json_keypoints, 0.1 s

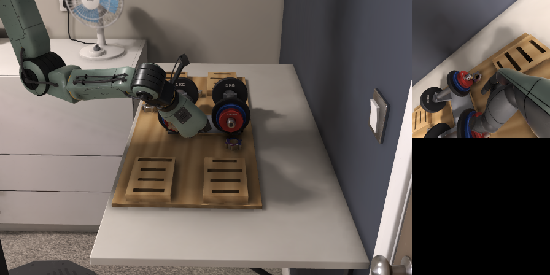R 482 -303 126, 48 76 -43, 40 -63 -67, 44, tips 20 13 148, 20 99 150, 8 53 90, -13 48 80. Base. Camera -144 -1385 738, 46 75 -48, 85 -52 1
{"arm": {"points": [424.6, -394.3, 178.1, 469.8, -282.7, 147.8, 494.9, -322.6, 105.1], "thumb": [19.8, 13.2, 148.4], "index": [19.5, 99.0, 149.8], "middle": [8.2, 52.8, 89.6], "ring": [-13.2, 48.2, 79.7]}, "base": [0.0, 0.0, 0.000]}

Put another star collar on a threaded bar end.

{"arm": {"points": [432.9, -400.1, 181.8, 473.6, -289.8, 141.9, 501.0, -332.4, 103.2], "thumb": [19.9, 13.1, 148.4], "index": [19.3, 99.3, 149.6], "middle": [8.2, 52.8, 89.7], "ring": [-13.2, 48.2, 79.2]}}
